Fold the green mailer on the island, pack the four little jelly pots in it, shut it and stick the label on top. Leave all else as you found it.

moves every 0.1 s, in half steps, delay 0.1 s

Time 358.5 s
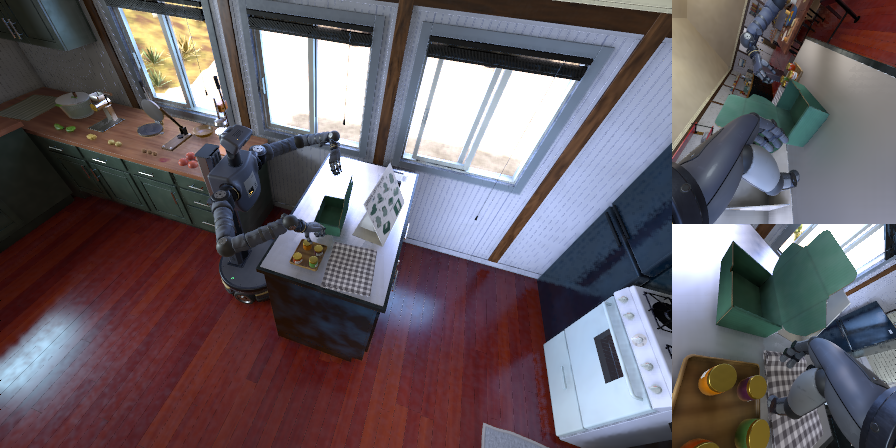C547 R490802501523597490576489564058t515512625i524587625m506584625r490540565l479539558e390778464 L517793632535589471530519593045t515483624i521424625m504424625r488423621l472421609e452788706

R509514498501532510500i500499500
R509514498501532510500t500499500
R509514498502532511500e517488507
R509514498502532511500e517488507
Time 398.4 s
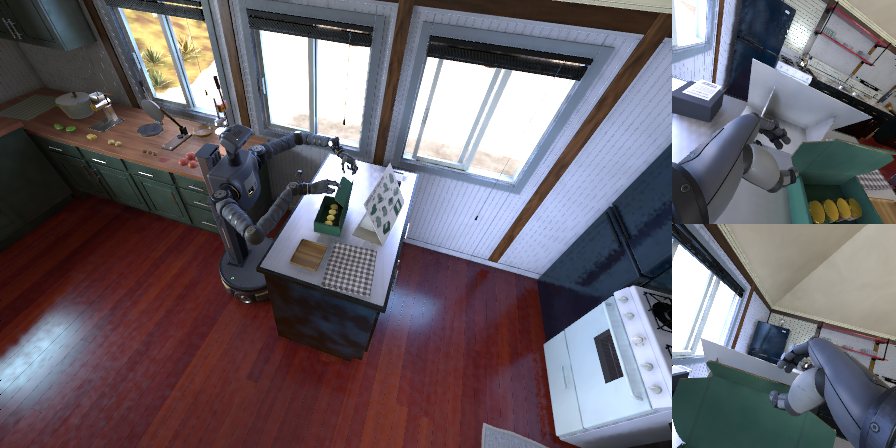C547 R512763553577557528563426477036t515521624i523572625m507573625r490540567l478539559e419777480 L535782618495547412400499506036t515479624i524428625m506428625r490460566l478461560e451783708

R456500427530494522500
R454500429530492522500l501500500
R459506427529492525500
R469508427529494525500
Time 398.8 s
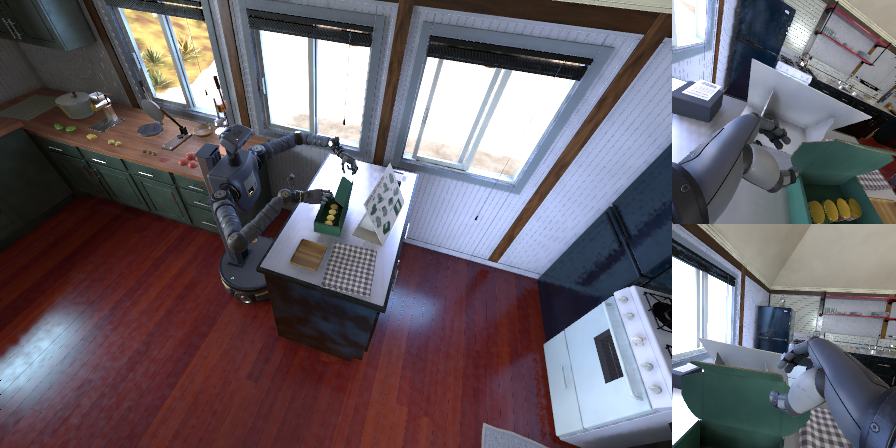C547 R502764537565561545576444466036t515521624i523572625m507573625r490540566l479539559e402776469 L535782618495547412400499506036t515479624i524428625m506428625r490460566l478461560e451782708

R484516429530494522500
R501526433530494522500 L500500500
R520536438530494522500
R534544439530494522500
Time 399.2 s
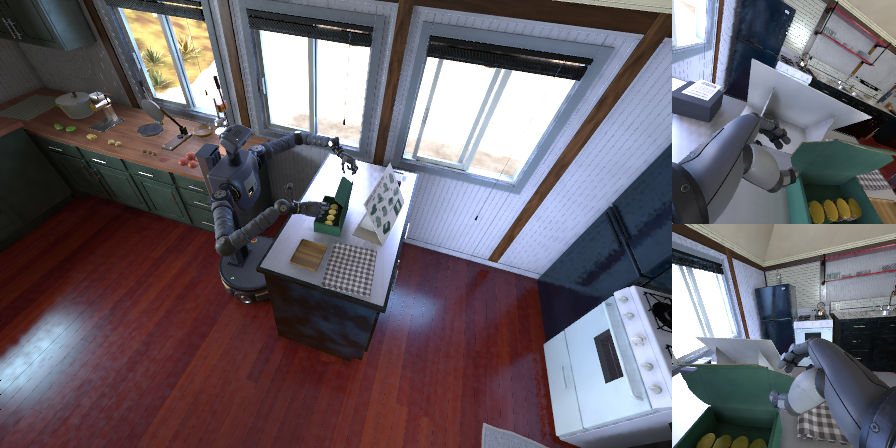C547 R499768523553559561585466460036t515521624i523572625m507573625r490540566l479539559e389777464 L535782618495547412400499506036t515479624i524428625m506428625r490460566l478461560e451783708

R541548441531494524500
R543550442530494522500
R541548443527494522500
R535540454524494519500
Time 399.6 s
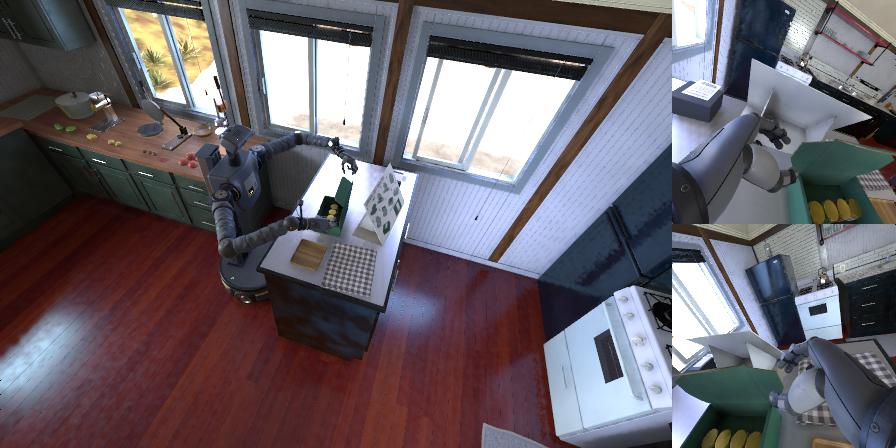C547 R508778510540551576591490459036t515521624i523572625m507573625r490540566l479539559e391781464 L535782618495547412400499505036t515479624i524428625m506428625r490460566l478461560e451782708

R519520476
hold
R497498503
hold
